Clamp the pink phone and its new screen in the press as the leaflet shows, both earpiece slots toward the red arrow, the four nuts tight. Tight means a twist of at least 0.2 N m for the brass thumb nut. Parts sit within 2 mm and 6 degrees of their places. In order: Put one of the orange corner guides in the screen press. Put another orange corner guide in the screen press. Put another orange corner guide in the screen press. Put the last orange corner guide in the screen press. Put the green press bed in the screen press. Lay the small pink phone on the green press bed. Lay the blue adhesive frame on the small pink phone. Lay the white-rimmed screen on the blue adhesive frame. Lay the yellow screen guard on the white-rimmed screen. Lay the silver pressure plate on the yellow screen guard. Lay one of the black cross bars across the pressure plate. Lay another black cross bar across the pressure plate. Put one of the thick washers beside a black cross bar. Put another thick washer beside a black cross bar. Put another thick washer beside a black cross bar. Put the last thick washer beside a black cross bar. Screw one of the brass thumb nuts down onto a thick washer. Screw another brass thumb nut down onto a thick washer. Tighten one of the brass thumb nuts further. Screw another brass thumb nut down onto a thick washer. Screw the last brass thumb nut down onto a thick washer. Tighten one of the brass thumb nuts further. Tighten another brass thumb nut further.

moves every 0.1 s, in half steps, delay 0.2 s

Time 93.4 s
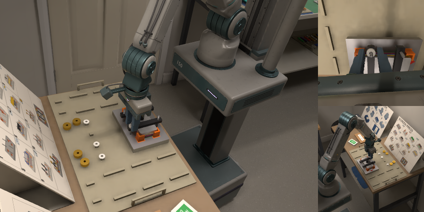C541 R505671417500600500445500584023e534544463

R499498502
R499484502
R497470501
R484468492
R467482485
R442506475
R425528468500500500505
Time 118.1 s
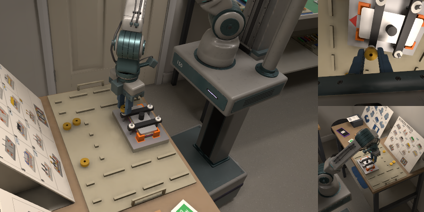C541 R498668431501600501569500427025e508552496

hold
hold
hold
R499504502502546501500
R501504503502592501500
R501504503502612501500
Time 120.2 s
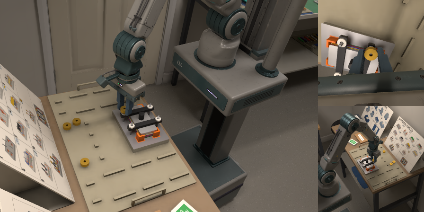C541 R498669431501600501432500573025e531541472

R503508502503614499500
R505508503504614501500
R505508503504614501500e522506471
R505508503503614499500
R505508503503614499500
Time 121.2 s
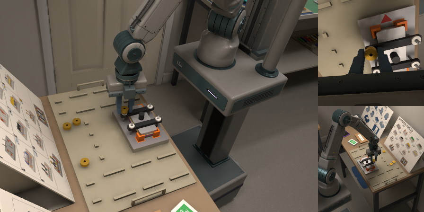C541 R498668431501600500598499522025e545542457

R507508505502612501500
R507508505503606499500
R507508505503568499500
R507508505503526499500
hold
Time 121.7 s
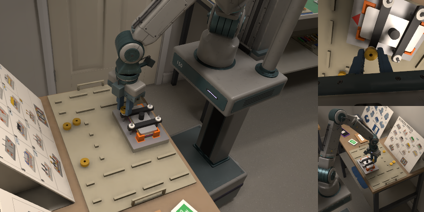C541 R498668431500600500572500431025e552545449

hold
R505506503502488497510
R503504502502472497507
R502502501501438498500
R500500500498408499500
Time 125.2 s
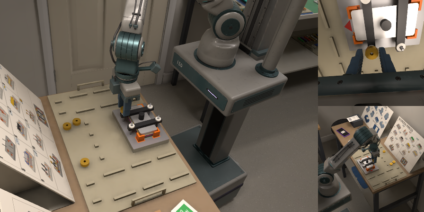C541 R498669431501600501554501416032e510550493

R500500500500436500500
R497500501498486499468
R500500500500544500500
R496500502502590501500
R496500502502610501500
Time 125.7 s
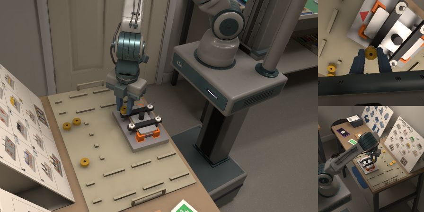C541 R499669431501600501590499456023e504556499

R496500502502614501500
R499500502502616501500
R499500502502616501500
R499502502503614502500
R499502502504614501500
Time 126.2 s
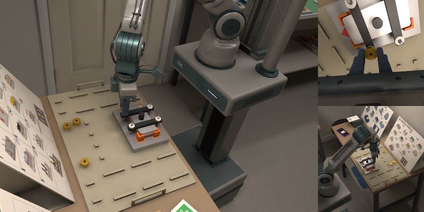C541 R498669431501600500511500401023e512549492

R499502502503614499500
R499502502502612501500
R499502502503612499500
R499502502503612499500
R500502500504612501500
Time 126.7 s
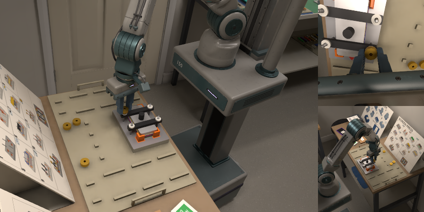C541 R498669431501600500419501442023e520544483

R500502500504612501500
R500504500502612501500
R500504500502612501500
R500504500502612501500
R499504502503612502500
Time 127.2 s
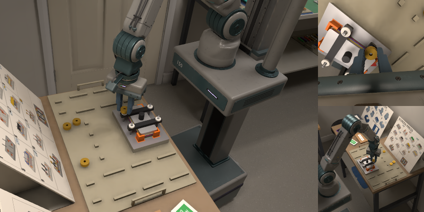C541 R498669431501600501409501541023e528541475

R499504502503612502500
R499504502503612502500
R499504502503612502500
R499504502503612502500
R501504503503612502500
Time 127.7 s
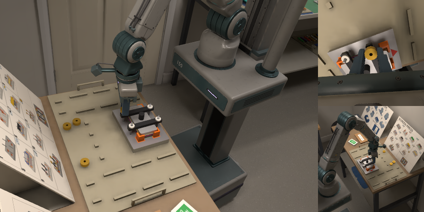C541 R498668431501600501490499600023e535541467

R501504503503612502500
R501504503504610501500
R501504503503610499500
R501504503502612501500e522508471
R502504504503612502500
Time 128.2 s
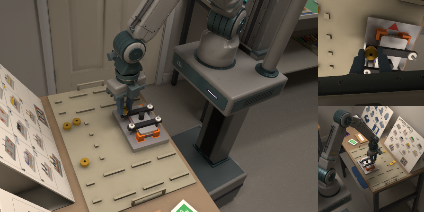C541 R498668431501600501581499559023e542541460

R502504504504612501500
R502506504504612501500
R502506504504612501500
R502506504503604502500
R502506504503566502500
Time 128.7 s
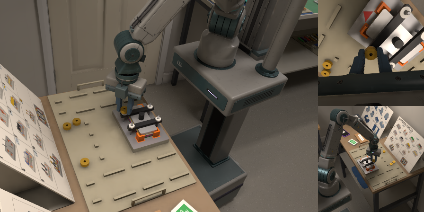C541 R498668431501600500591499459023e549544452

R502504504503524499500
hold
hold
R505506503503488499510
R505506503501470498509
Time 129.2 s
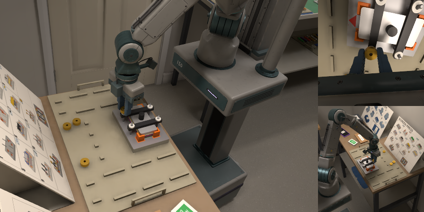C541 R497668431501600501568500426023e553546448

R503506502501438498500
R499502502498412499500
R499500502498400499500
R500498500498398499500
R501500498499396497500
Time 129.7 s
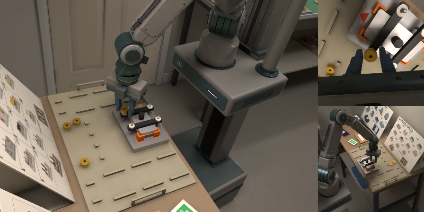C541 R498669431501600501595500469032e550544451

R500500500499396497500
R497498501498398499500
R500498500498398499500
R500500500498398499500
R500500500498398499500
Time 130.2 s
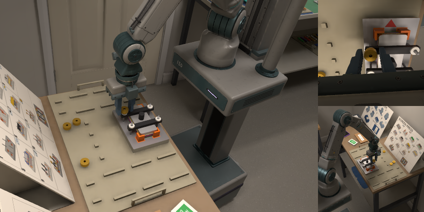C541 R498669431501600501580499560032e543542458

R500500500498398499500e471498531
R500500500499398497500
R499500502499398497500
R500500500498398499500
R500498500498398499500
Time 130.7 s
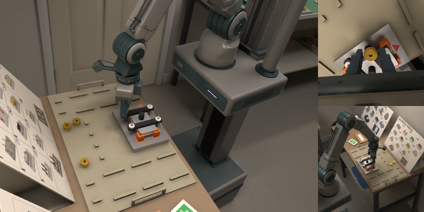C541 R498669431501600501496499600032e536541465

R500498500498398499500
R499500502498398499500
R500500500500398500500
R500500500500398500500
R498500499498398499500
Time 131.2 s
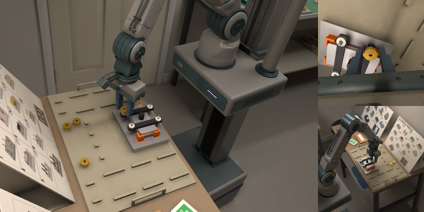C541 R498669431501600501416500554032e530541472

R497500501498398499500
R499498502498398499500
R500498500500398500500
R500500500500406500500
R500500500500442500500
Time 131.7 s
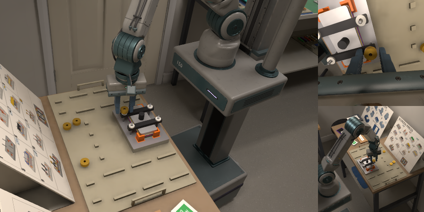C541 R498669431501600501407501462032e524543479

R500500500500486500468
R501500498500542500500
R501500498500586500500
R501502498500606500500
R501502498502610501500
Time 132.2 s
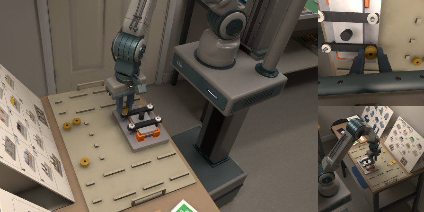C541 R498669431501600501414501450023e521544482

R501502498502610501500
R498502499502610501500
R498502499502612501500
R498502499502612501500
R498502499502610501500
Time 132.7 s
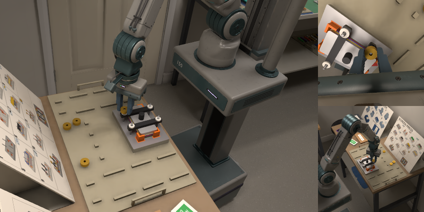C541 R498669431501600501411501546023e528541474

R498502499503610502500
R497502501503610502500
R497502501503610502500
R497504501503612502500e521502473
R499504502503612502500
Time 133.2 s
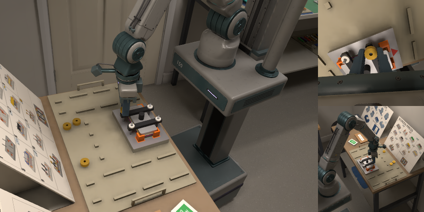C541 R498669431502600501492499600023e535541467

R498504503503610502500
R498504503503610502500
R499504504503610502500
R499504504503610502500
R501504506504610501500
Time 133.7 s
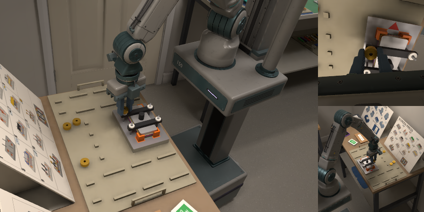C541 R498669430501600500581499559023e541541460

R501504506504602501500
R501504506503566499500
hold
hold
R503504507503502499500
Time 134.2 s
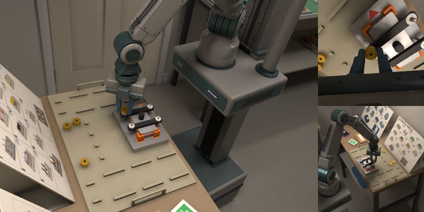C541 R498669430501600500599499484023e548543453

hold
hold
R503504507502500501510
R503504507503500499509
hold
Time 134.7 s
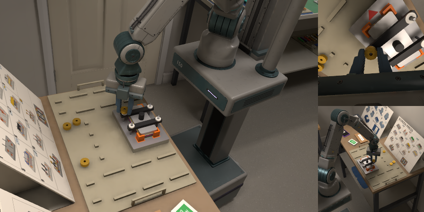C541 R498669430501600501599499483023e548543453

R500500500500500500500
R500496500
R500480500
R498464499500496500500
R489456498500482500500
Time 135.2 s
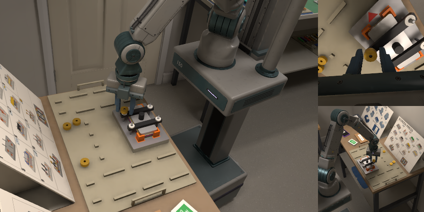C541 R498669431501600501599499483032e548543453

R479462498500464500500
R468482497500442500500
R461504497498426499503
R456516497498420499500
R456520497498420499500
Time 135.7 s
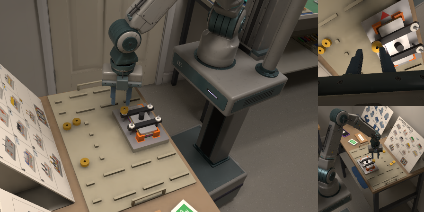C541 R493661430500600501599499517033e548540458

R457522495498420499500
R456522497498420499500
R456522497498420499500
R456522497498420499500
R457522495499420502500
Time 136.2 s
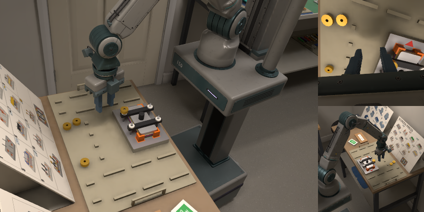C541 R481666429501600501560499580035e535545460

R457522495499422502500
R456522497498422499500
R456522497498420499500
R458520498497422501500
R463518497499428502500
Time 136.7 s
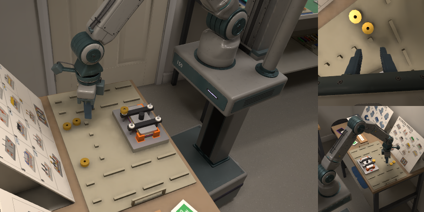C541 R469672428501600501490499600035e522552463

R471514497500444500500
R479510498500462500500
R490506500500482500500
hold
hold
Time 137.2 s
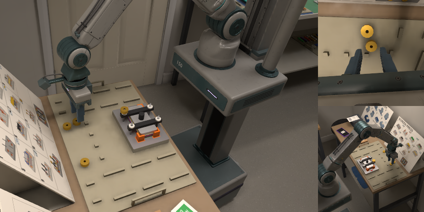C541 R462676427500600501442500581035e512559467

R498514499
R497530498
R497536498
R498530499499500502500
R502518501
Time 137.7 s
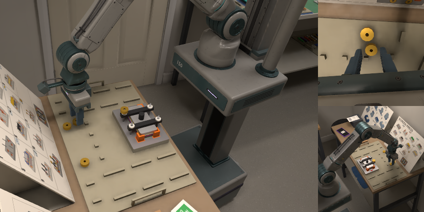C541 R461681427501600501441500581035e511561466

hold
hold
R499500502500500500484
hold
R500500500
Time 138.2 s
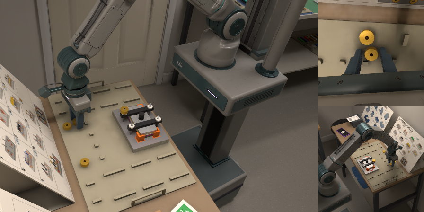C541 R461684427500600500441500581034e510564465

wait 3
R500478500
R502454501500498500500
R508430503500488500500
R517422504500474500500
R529436508500450500500
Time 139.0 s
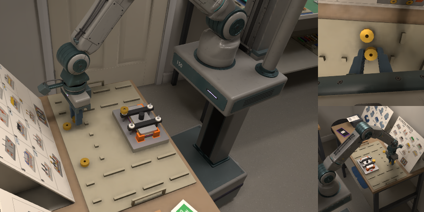C541 R461679427500600500441500581024e511561466

R544460510501428498500
R548478511501418498500
R550488512500416500500
R550492512500416500500
R550494512500416500500
